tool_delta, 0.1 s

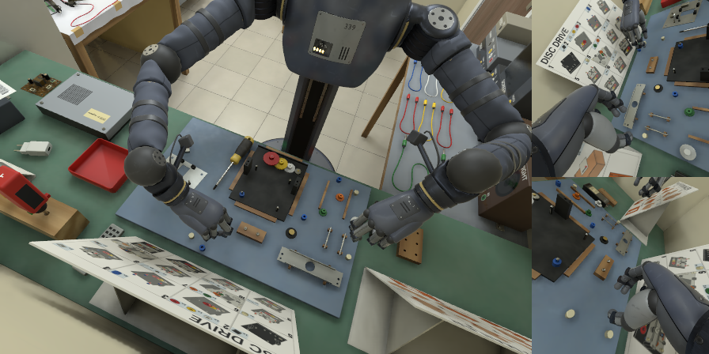R -60 640 265, 6 100 -4, 92 -7 -38, 36, tips 15 21 124, 24 72 125, 6 72 125, -10 40 66, -22 39 60. L 272 543 230, 0 100 0, 92 0 38, 35, tips 15 -22 125, 24 -72 126, 7 -72 125, -9 -40 66, -21 -39 60. Camera 708, 9 84 54, 99 -10 0

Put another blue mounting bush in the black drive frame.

R463493511501500501500t500500500i500500500m500500500r500500500l500500500 L500500500500500500501t500500500i500500500m500500500r500500500l500500500
